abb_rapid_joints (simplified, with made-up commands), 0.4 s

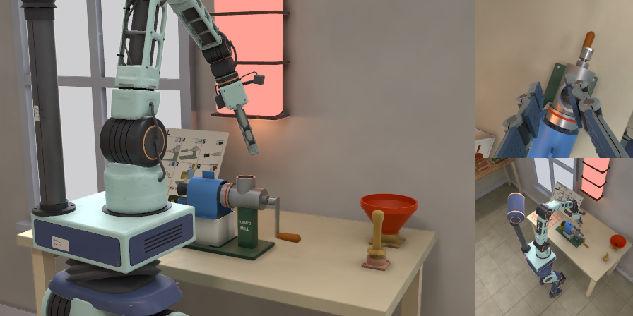R joints -3 8 5 116 -24 49 -106, 478 -15 286, 21 -26 -94, -77 -63 0, 31. Torso joints 399. Base. Camera -876 -852 573, 82 54 -20, 55 -84 -1
MoveAbsJ [-3.5,8.2,5.3,115.8,-23.6,48.5,-106.1], v10, fine, tool0;
g_MoveTo 30.5;
Set_torso [398.7];
Set_base [0.0,0.0,0.0];

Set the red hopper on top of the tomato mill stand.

MoveAbsJ [5.0,15.9,1.4,110.6,-22.7,42.2,-116.7], v300, fine, tool0;
Set_base [0.0,-0.1,0.0];
